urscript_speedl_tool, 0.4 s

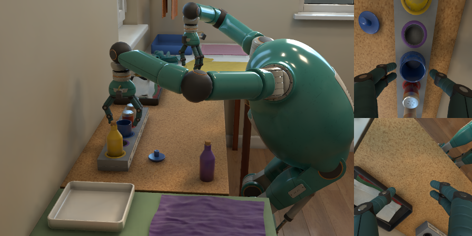R 61 506 1905, 0 100 0, 65 0 -76, 71, tips 0 -45 146, 12 43 147, -12 43 147. L -182 569 1407, -1 100 1, -100 -1 8, 68, tips 0 43 145, 12 -42 146, -12 -42 146. Base. Camera 663, 0 37 93, 100 0 0

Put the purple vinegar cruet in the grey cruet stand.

speedl(in_tool([0.000, 0.000, 0.000, 0.00, 0.00, 0.00]), a=5) # right
rq_move(111) # right
set_thumb([0.000, 0.000, 0.000]) # right
set_index([0.000, 0.000, 0.000]) # right
set_middle([0.000, 0.000, 0.000]) # right
speedl(in_tool([0.036, -0.091, -0.082, 0.00, 0.00, 0.00]), a=5) # left
rq_move(117) # left
set_thumb([0.000, 0.000, 0.000]) # left
set_index([0.000, 0.000, 0.000]) # left
set_middle([0.000, 0.000, 0.000]) # left
set_base([0.000, 0.000, 0.000])
